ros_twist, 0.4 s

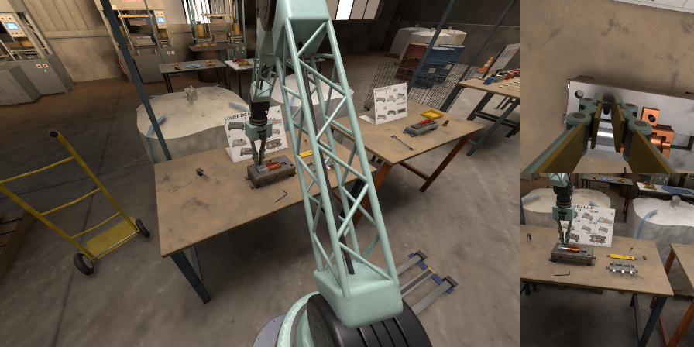R 829 -181 115, 0 0 -100, 2 -100 0, 15. Base. Camera 56 174 775, 67 -32 -67, -43 -90 0

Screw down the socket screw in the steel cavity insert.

twist: {linear: {x: -0.002, y: 0.010, z: 0.000}, angular: {x: 0.00, y: 0.00, z: 1.14}}
gripper: {position: 0.000}
cmd_vel: {linear: {x: 0.000, y: 0.000}, angular: {z: 0.000}}
